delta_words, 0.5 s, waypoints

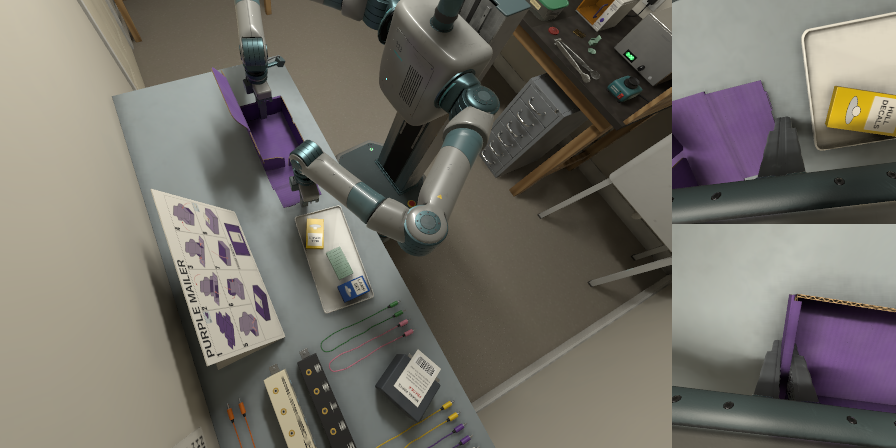R -168 945 814, -1 100 0, 43 1 -91, 9. L -3 948 461, -1 100 -1, 30 -1 -95, 0. Base. Camera 960, 10 92 38, 99 -11 0

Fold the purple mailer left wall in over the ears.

R down 7 tipaway 0 close 1 L right 1 up 8 away 3 tipnear 1 tipleft 15 B500500500
